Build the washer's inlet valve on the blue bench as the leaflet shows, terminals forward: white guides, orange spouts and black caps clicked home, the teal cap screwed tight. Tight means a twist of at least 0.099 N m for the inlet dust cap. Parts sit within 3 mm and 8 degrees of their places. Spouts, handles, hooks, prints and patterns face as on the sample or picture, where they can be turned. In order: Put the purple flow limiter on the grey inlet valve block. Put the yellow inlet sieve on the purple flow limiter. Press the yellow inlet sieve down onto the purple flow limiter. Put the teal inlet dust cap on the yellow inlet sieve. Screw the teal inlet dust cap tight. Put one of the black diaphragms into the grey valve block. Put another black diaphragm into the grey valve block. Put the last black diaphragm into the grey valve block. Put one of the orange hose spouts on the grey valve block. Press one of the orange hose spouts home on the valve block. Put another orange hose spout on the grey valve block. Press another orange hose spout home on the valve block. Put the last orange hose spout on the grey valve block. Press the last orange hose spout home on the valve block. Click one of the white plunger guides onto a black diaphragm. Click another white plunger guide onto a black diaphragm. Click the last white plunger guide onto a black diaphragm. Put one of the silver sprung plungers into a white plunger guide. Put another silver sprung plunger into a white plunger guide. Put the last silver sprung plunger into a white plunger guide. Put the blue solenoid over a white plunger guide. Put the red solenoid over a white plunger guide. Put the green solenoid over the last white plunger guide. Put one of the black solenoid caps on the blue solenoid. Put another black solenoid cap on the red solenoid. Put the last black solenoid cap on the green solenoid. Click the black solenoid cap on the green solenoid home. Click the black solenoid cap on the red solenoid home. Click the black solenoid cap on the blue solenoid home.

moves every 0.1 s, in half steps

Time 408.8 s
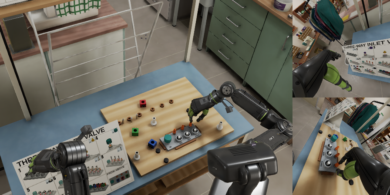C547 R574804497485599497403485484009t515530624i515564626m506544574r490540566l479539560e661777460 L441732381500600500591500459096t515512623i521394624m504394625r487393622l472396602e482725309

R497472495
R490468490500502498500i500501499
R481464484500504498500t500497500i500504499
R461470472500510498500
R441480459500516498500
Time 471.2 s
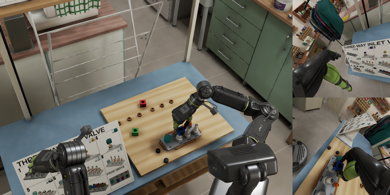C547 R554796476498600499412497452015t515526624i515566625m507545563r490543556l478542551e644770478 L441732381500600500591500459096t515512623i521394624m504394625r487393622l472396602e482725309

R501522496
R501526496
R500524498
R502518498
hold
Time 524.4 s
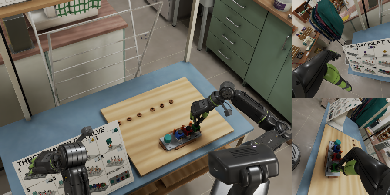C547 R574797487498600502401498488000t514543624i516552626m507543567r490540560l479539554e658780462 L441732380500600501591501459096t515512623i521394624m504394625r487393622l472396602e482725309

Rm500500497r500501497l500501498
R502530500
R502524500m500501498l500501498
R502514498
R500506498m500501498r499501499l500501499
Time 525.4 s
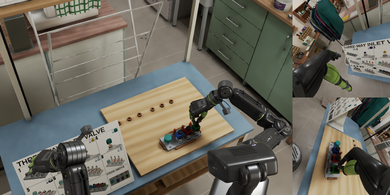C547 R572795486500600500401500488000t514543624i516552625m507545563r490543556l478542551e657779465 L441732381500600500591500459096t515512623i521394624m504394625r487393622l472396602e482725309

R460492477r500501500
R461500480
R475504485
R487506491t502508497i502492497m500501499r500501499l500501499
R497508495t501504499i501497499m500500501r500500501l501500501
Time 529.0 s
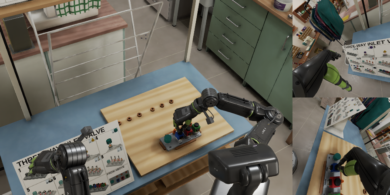C547 R554796476498600501401498488000t513542624i517552625m507544564r490543557l478541552e649772474 L441732380500600501591500459096t515512623i521394624m504394625r487393622l472396602e482725309

hold
R504530499
R502524498
R502516498
R500506498
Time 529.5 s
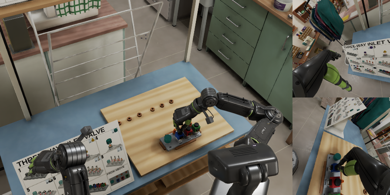C547 R554796475499600501401499488000t513542624i517552625m507544563r490543556l478542552e649772474 L441732380500600501591500459096t515512623i521394624m504394625r487393622l472396602e482725309

R500498498
R501490496m500501499l500500499
R502478498i502490496
R507464506t503503498i501498498m500500502r500499502l501499501
R515452515t502487501i499513501m500498507r500497504l501499503
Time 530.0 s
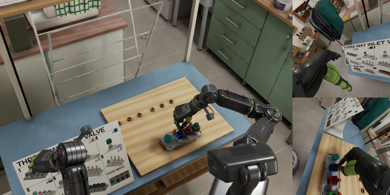C547 R554791477500600500401500488000t514542624i517553625m507545564r490542557l478541552e647771475 L441732381500600500591500459096t515512623i521394624m504394625r487393622l472396602e482725309

R525446530t501475501i498523500m500499507r500498508l501498507
R532446541i498523501r500499507l500499504
R536450544t500485500i499514500m500500502e498506502
R534458542m500500505r500500502l500500502e495506503
R526470532r500500501
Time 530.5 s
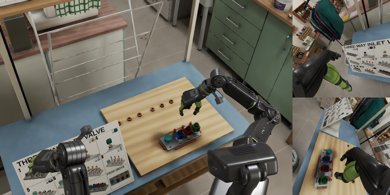C547 R563779488499600500401499488028t515517625i515576626m507544573r490540565l478540557e647771476 L441732381500600500591500459096t515512623i521394624m504394625r487393622l472396602e482725309

R517482518r500500501
R509490508l501500501
hold
hold
Rl500499501
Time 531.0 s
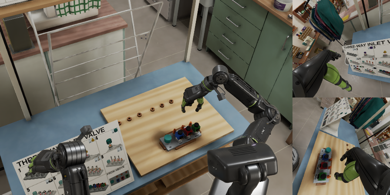C547 R564778490500600500401500488029t515517625i515577626m507544574r490540566l479540559e647771476 L441732381500600500591500459096t515512623i521394624m504394625r487393622l472396602e482725309

hold
hold
hold
hold
hold
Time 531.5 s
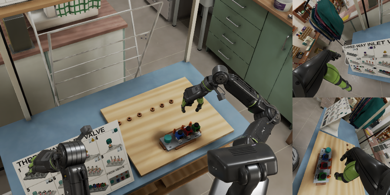C547 R564778490500600500401500488029t515517625i515577626m507544574r490540566l479539560e647771476 L441732381500600500591500459096t515512623i521394624m504394625r487393622l472396602e482725309

done
